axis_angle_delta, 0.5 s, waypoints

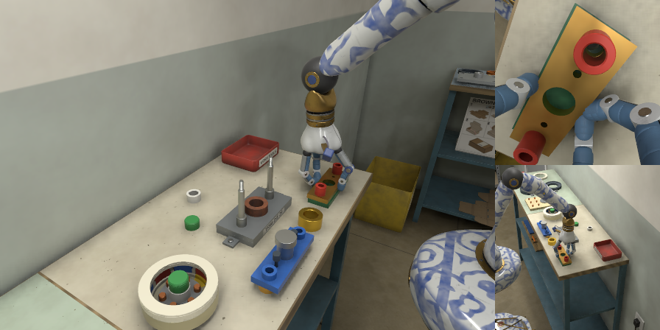R 458 -70 18, -11 -5 -99, 99 0 -11, 31, tips 0 -46 146, 4 11 140, -6 11 140. Base. Camera 252 610 431, 46 -75 -47, -86 -52 0

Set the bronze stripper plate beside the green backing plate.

position: 0.0 0.0 -0.1; rotation: -0.27 0.94 -0.22 0.1; gripper: 3.4; thumb: 0.0 -0.3 0.0; index: 0.2 0.1 0.1; middle: -0.2 0.1 0.1
base: 0.0 0.0 0.0
